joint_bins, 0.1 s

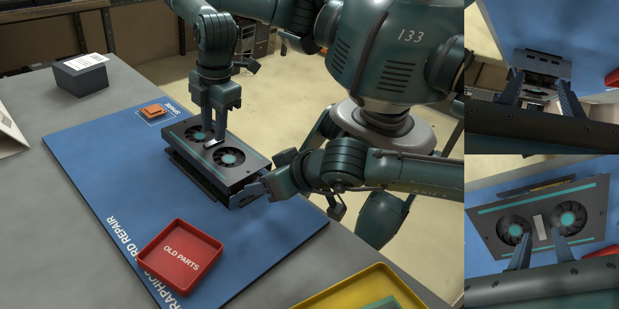R joints 102 44 -94 111 -81 90 -110, 421 -162 120, 0 1 -100, 7 100 1, 33. L joints 92 37 -101 105 118 -43 -42, 429 -9 82, -6 -70 -71, 100 -8 -1, 55. Torso joints 299. Base. Camera 833 283 544, -57 -53 -63, -71 70 5

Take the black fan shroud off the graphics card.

128 128 128 128 128 128 128 77 128 128 128 128 128 128 128 127 128 128 128 128
